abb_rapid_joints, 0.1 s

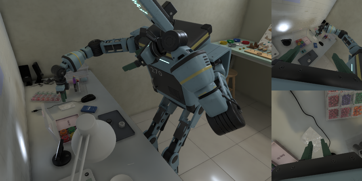R joints 100 56 -92 68 -92 74 45, 558 -477 57, 0 0 -100, -53 -85 0, 28. L joints 101 45 -33 127 -78 75 27, 400 93 480, 26 -81 -52, -86 -44 25, 110. Torso joints 423. Base. Camera 845 686 763, -53 -68 -50, -79 61 1
T_ROB_R: MoveAbsJ [100.5,55.7,-92.4,67.6,-92.3,73.9,44.7], vmax, fine, tool0;
T_ROB_R: g_MoveTo 28.1;
T_ROB_L: MoveAbsJ [100.8,45.3,-33.0,127.0,-78.3,75.3,27.5], vmax, fine, tool0;
T_ROB_L: g_MoveTo 110.0;
Set_torso [423.4];
Set_base [0.0,0.0,0.0];

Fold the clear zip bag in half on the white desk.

T_ROB_R: MoveAbsJ [100.3,55.8,-92.0,67.9,-92.6,74.2,24.9], vmax, fine, tool0;
T_ROB_L: MoveAbsJ [100.9,45.3,-33.0,127.0,-78.3,75.3,27.5], vmax, fine, tool0;
Set_base [-0.1,0.2,0.0];
